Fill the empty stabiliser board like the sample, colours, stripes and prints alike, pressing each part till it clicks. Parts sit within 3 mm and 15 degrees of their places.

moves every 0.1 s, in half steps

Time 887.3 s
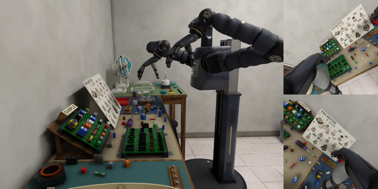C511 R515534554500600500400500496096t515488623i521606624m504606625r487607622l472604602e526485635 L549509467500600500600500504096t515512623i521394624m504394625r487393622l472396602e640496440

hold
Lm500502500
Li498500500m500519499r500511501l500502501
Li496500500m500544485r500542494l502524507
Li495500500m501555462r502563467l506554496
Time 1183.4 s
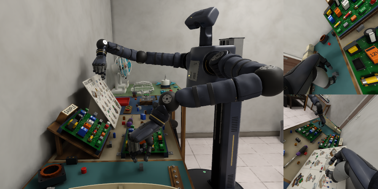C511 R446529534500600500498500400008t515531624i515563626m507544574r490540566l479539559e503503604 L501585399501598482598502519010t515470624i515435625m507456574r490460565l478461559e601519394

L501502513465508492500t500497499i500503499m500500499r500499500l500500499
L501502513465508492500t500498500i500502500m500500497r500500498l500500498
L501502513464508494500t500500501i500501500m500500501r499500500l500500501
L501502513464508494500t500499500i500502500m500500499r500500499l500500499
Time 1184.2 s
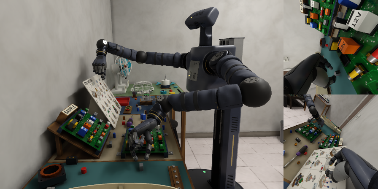C511 R446529534500600500498500400008t515531624i515563626m507544574r490540566l479539559e503503604 L501585402503575434600500505010t515471624i515435626m507456574r490460566l478461559e592528395

L500502508480504498500
hold
hold
hold
L501524484500498500500t500499500i500501499
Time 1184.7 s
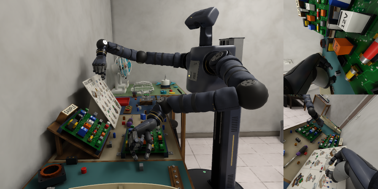C511 R446529534500600500498500400008t515531624i515563626m507544574r490540566l479539559e503503604 L501585403503571429600500504010t515471624i515435626m507456574r490460566l478461559e590530396

L502542471501496498500
L502534478501496498500i500501500
L501514490
L501504498
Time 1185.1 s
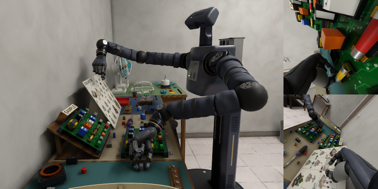C511 R446529534500600500498500400008t515531624i515563626m507544574r490540566l479539559e503503604 L501592398505571430600499507009t515470624i515436625m507456574r490460566l478461559e590532396

hold
hold
Lt500496500i500505500
hold
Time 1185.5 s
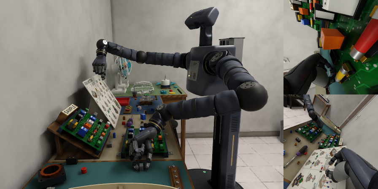C511 R446529534500600500498500400008t515531624i515563626m507544574r490540566l479539559e503503604 L501592398505571430600499507006t515469624i515438626m507456574r490460566l478461559e590532397

Lt500496500i501506500
Lt500496500i501506500
Lt499500500i500502499
Lt500496499i501506498r500500499
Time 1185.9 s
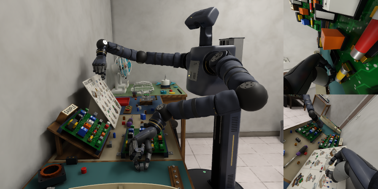C511 R446529534500600500498500400008t515531624i515563626m507544574r490540566l479539559e503503604 L501592399505571430600499507003t515467625i516442626m507456574r490460566l478461559e590532397

Lt501492497i501508496m500500497r500500497l501500498
Lt501494498i501504498
Li501505499m500500497r500500497l501500497
Lm500500497r500500497
